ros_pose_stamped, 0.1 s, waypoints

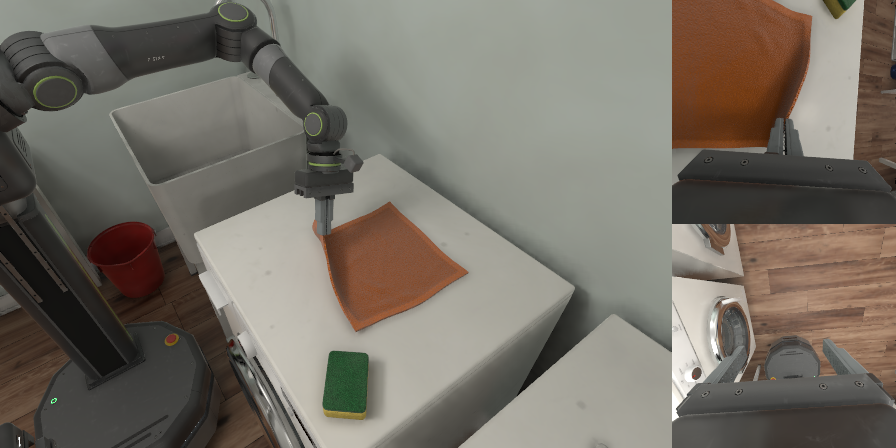R 599 26 99, 0 0 -100, 0 -100 0, 110. L 384 576 66, 32 -29 -90, -5 -95 29, 2. Camera 917 279 627, -63 39 -67, 56 83 -5
right_pose: {position: {x: 0.5993, y: 0.0262, z: 0.0988}, orientation: {x: 1.000, y: -0.001, z: -0.001, w: 0.000}}
right_gripper: {position: 0.1100}
left_pose: {position: {x: 0.3837, y: 0.5756, z: 0.0659}, orientation: {x: 0.975, y: 0.001, z: 0.165, w: 0.150}}
left_gripper: {position: 0.0019}

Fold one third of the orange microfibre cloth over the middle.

right_pose: {position: {x: 0.5990, y: 0.0267, z: 0.0990}, orientation: {x: 1.000, y: 0.000, z: 0.000, w: 0.000}}
left_pose: {position: {x: 0.3905, y: 0.5927, z: 0.0699}, orientation: {x: 0.968, y: 0.006, z: 0.166, w: 0.188}}
left_gripper: {position: 0.0000}
